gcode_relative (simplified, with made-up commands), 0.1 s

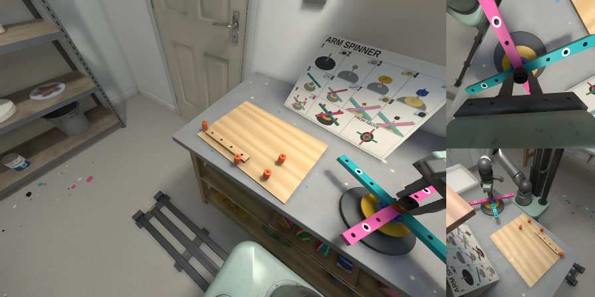R 360 -54 123, 0 0 -100, 74 67 0, 30. Base. Camera -8 196 491, 49 38 -78, 61 -79 0

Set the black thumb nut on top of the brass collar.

G91 G1 X-0.9 Y0.0 Z-1.0 A0.0 B0.0 C3.9 S20.1
